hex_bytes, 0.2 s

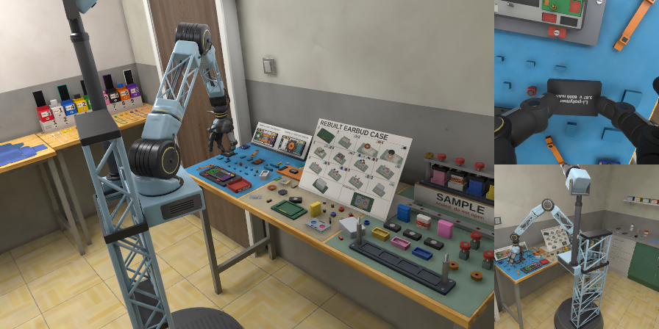R -199 767 1939, 0 100 1, -71 0 70, 40, tips 0 -33 176, 30 94 176, 0 31 178, -30 94 176. Camera 851, -5 41 91, 99 12 0

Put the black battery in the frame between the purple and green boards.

A3C6A08027FC802885D58800800800800800800800800800800800800
